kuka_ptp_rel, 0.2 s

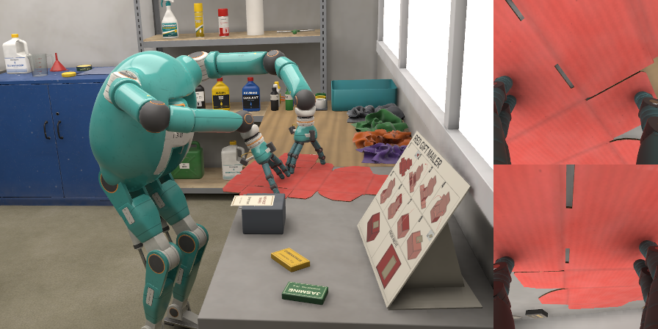R joints 92 58 -77 102 -122 60 149, 600 -125 819, 47 16 -87, -27 96 4, 126, tips 0 -78 144, 12 76 146, -12 74 147. L joints 113 37 -100 66 -74 69 111, 604 82 816, 1 -1 -100, 47 89 0, 126, tips 0 75 145, 12 -76 146, -12 -75 146. Torso joints 417. Base. Camera 1409 -1762 1463, -47 83 -30, 88 48 -4

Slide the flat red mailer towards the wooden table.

R: PTP_REL {A1 0.31, A2 -0.21, A3 -0.91, A4 5.32, A5 -3.87, A6 4.08, A7 9.93}
R: GRIP(120.5)
R: SET_thumb({thumb_x 0.0, thumb_y 1.4, thumb_z 0.0})
R: SET_index({index_x 0.0, index_y -1.2, index_z 0.5})
L: PTP_REL {A1 0.22, A2 2.06, A3 -0.11, A4 3.61, A5 -0.85, A6 -0.50, A7 -2.57}
L: GRIP(118.3)
L: SET_index({index_x 0.0, index_y 1.3, index_z 0.0})
